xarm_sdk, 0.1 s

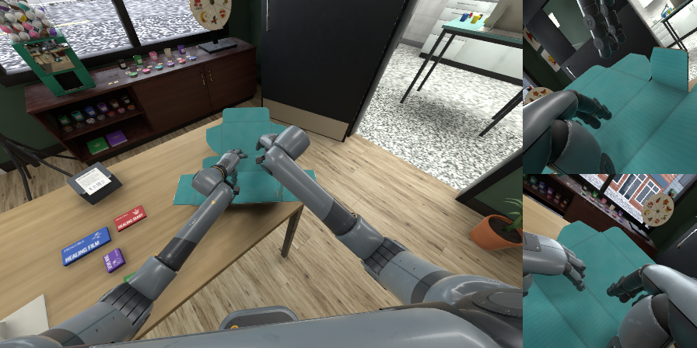R 616 -72 135, 15 4 -99, 95 25 15, 96, tips 17 -13 122, 29 102 125, 6 107 124, -18 107 121. L 657 34 41, 41 -20 -89, -81 37 -45, 96, tips 17 15 120, 29 -106 123, 6 -107 125, -18 -107 121. Base. Head -6 50. Camera 126 -8 641, 63 -6 -77, -10 -100 0
right.set_servo_cartesian([616.1, -72.3, 134.8, 171.1, -0.2, 105.0])
right.set_gripper_position(850)
right.move_thumb(17.2, -13.2, 121.6)
right.move_index(28.7, 102.2, 124.7)
right.move_middle(5.6, 107.1, 124.4)
right.move_ring(-18.0, 107.4, 121.3)
left.set_servo_cartesian([656.9, 33.7, 40.8, -153.0, -0.4, -114.7])
left.set_gripper_position(850)
left.move_thumb(16.7, 15.0, 120.0)
left.move_index(29.1, -106.0, 123.1)
left.move_middle(5.6, -106.9, 125.0)
left.move_ring(-18.0, -106.8, 121.0)
base.move(0.0, 0.0, 0.0)
head.move(-5.6, 50.4)

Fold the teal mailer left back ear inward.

right.set_servo_cartesian([645.5, -71.5, 109.9, 166.2, -0.3, 109.0])
right.move_thumb(17.1, -13.2, 121.6)
right.move_index(29.0, 104.9, 123.6)
right.move_middle(5.6, 107.4, 124.5)
right.move_ring(-18.3, 107.2, 121.3)
left.set_servo_cartesian([656.5, 34.5, 35.7, -152.8, -0.4, -114.7])
left.set_gripper_position(847)
left.move_thumb(17.1, 17.8, 118.7)
left.move_index(28.9, -105.3, 123.3)
left.move_middle(5.6, -107.0, 124.9)
left.move_ring(-18.2, -106.6, 120.7)
